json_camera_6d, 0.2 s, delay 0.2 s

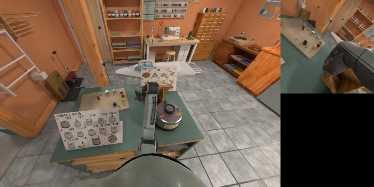R -8 45 792, -2 67 75, -43 -68 59, 0, tips 19 43 149, 22 69 150, 8 53 78, -13 51 69. Base. Head 21 45. Camera 817, 0 -71 -71
{"arm": {"position": [-0.008, 0.045, 0.792], "rotation": [-0.903, 0.307, -0.301, -0.430, -0.680, 0.594], "gripper": 0.000, "thumb": [0.019, 0.043, 0.149], "index": [0.022, 0.069, 0.150], "middle": [0.008, 0.053, 0.078], "ring": [-0.013, 0.051, 0.069]}, "base": [0.000, 0.000, 0.000], "head": [0.368, 0.787]}

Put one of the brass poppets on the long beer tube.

{"arm": {"position": [0.087, 0.050, 0.766], "rotation": [-0.929, 0.261, -0.261, -0.369, -0.692, 0.621], "gripper": 0.000, "thumb": [0.020, 0.050, 0.147], "index": [0.023, 0.063, 0.148], "middle": [0.008, 0.053, 0.078], "ring": [-0.013, 0.051, 0.069]}, "base": [0.000, 0.000, -0.001], "head": [0.369, 0.786]}
